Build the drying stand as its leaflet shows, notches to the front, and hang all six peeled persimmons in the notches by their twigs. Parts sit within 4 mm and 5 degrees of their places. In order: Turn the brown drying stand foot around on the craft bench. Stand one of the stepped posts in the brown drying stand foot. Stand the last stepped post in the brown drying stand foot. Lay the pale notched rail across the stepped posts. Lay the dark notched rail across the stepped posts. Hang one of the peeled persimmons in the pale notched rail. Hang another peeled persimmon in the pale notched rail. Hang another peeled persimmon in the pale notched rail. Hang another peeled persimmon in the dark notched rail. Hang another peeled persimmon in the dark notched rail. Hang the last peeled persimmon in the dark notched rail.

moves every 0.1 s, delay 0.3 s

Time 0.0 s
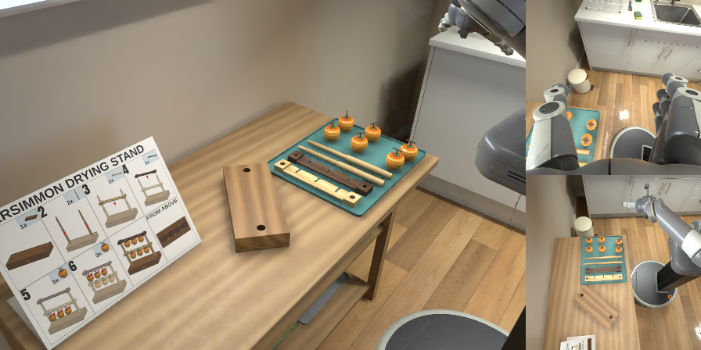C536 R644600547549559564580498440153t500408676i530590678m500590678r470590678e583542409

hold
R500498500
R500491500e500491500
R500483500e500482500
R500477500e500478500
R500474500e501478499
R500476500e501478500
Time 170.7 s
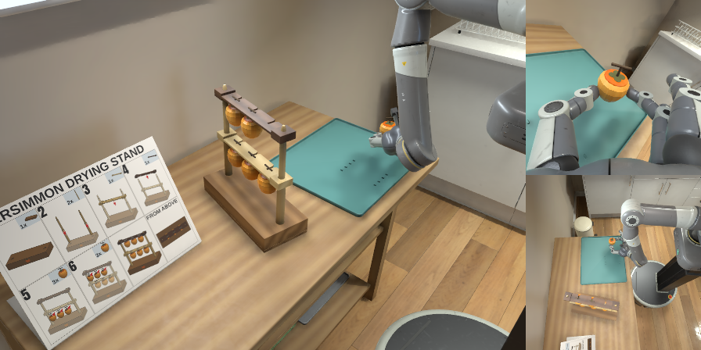C536 R598682556499535594595471512045t500465676i530596676m500532678r470600675e593564523

R451486502498482499500
R452486500498481499500
R453486497498481499500
R455485494498481498500
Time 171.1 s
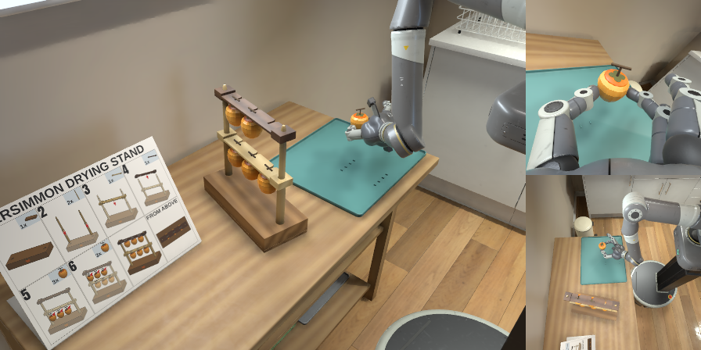C536 R575676559476538590588470536045t500465676i530594676m500532678r470600675e593554521

R458485491498481498500
R461485488498481499500
R463485486498482499500
R465485483499482498500
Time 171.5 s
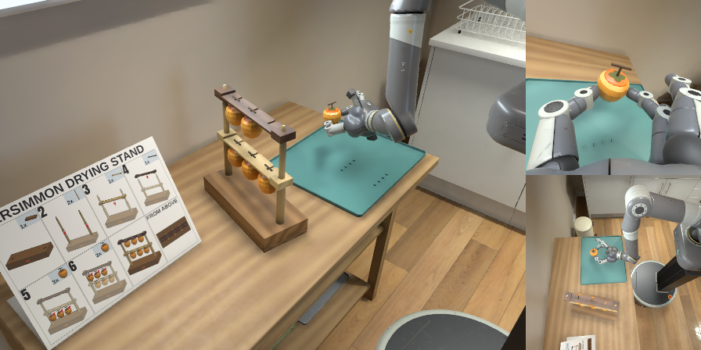C536 R555670556453541578574469560045t500465676i530594676m500532678r470600675e592544517

R468486481499481498500
R472485479499481498500
R475485477499481498500
R478486474499482498500
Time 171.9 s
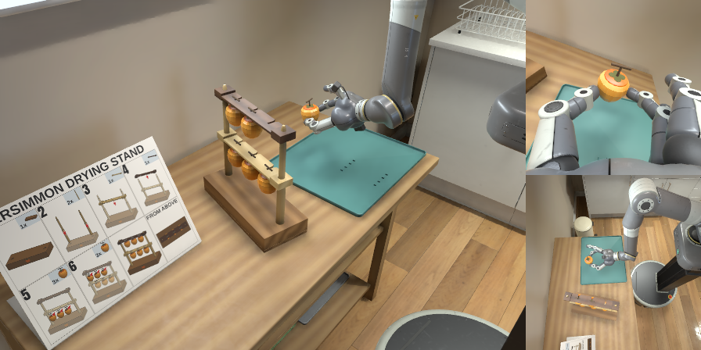C536 R539663548435543562554468578045t500465676i530594676m500532678r470600675e592535513

R480486472499482498500
R483485471499481498500e503481489
R487485470499481498500
R491485469500482498500
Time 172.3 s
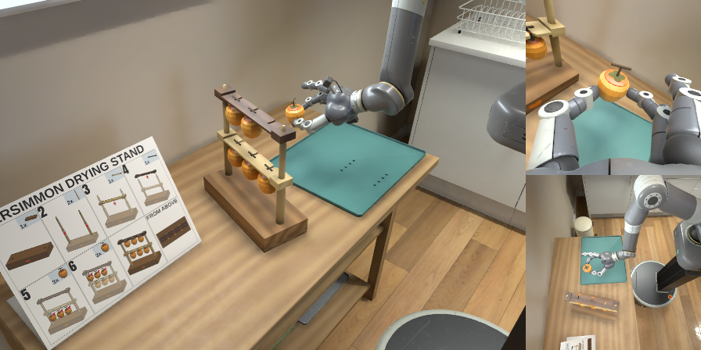C536 R528657536422546542529468590045t500465676i530594676m500532678r470600675e593527509

R494485468500482498500
R497485467500481498500
R500485465500481498500
R502485465500482498500
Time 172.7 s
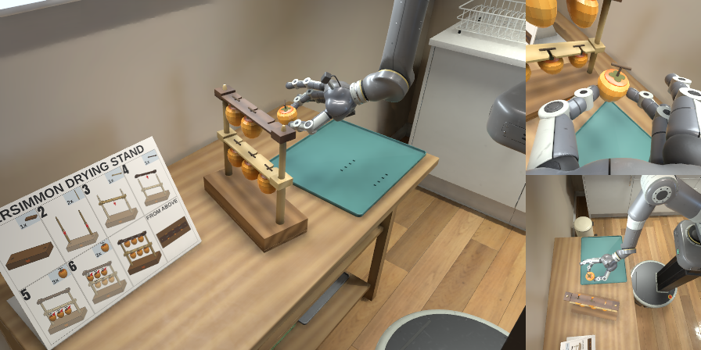C536 R523651522415549519502467594045t500465676i530594676m500532678r470600675e595519505

R504485465500482498500e506484488
R506486464500482498500e506485488
R508487464500482498500e507486489
R503490468500486499500
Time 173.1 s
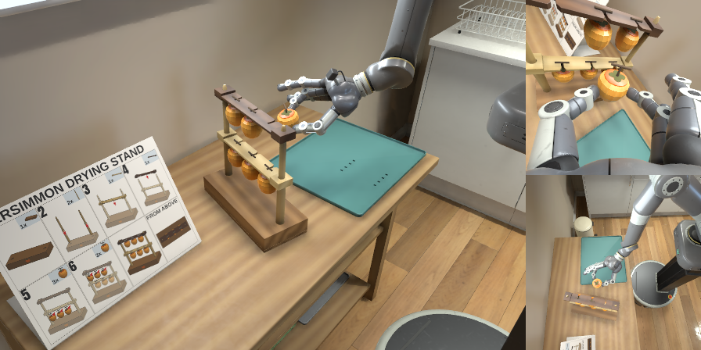C536 R524643504415552492471466590045t500465676i530594676m500532678r470600675e599511500

R493494473500491499500
R485497478500495499500
R483500484
R488501490
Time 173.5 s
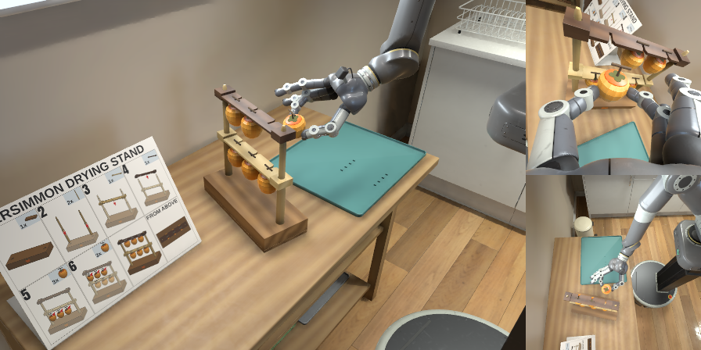C536 R525640492418554479456466583045t500465676i530594676m500532678r470600675e600507495

hold
R499499500
hold
hold
